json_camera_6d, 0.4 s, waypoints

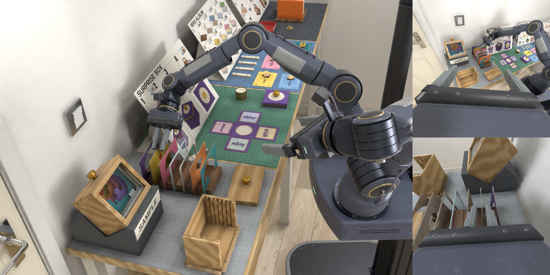R -159 30 1523, -22 94 -27, -94 -14 30, 20. L 171 -6 975, -53 -1 85, 74 -49 46, 110. Base. Camera 1072, -9 -79 -61
{"right": {"position": [-0.159, 0.030, 1.523], "rotation": [-0.249, -0.319, -0.915, -0.943, -0.136, 0.304], "gripper": 0.020}, "left": {"position": [0.171, -0.006, 0.975], "rotation": [-0.405, -0.874, -0.268, 0.744, -0.486, 0.460], "gripper": 0.110}, "base": [0.000, 0.000, 0.000]}

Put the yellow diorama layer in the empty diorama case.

{"right": {"position": [-0.159, 0.031, 1.523], "rotation": [-0.251, -0.325, -0.912, -0.943, -0.131, 0.307], "gripper": 0.000}, "left": {"position": [0.171, -0.006, 0.975], "rotation": [-0.405, -0.875, -0.268, 0.744, -0.485, 0.460], "gripper": 0.110}, "base": [0.000, 0.000, 0.000]}
